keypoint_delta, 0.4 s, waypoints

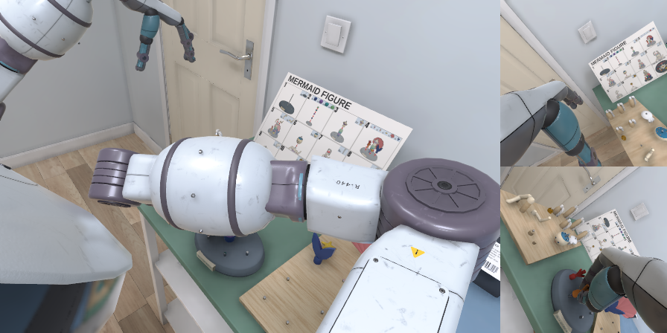R -55 527 478, 41 91 -9, 46 -13 88, 0, tips 21 47 152, 25 68 154, 9 56 79. L -196 279 807, 0 100 0, -74 0 -67, 119, tips 21 14 152, 30 -130 154, 6 -130 154. Camera 609, 5 60 80, 100 -8 0

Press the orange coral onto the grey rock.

R501503495499503505502500514t508531486i506471485m500499501 L500500500
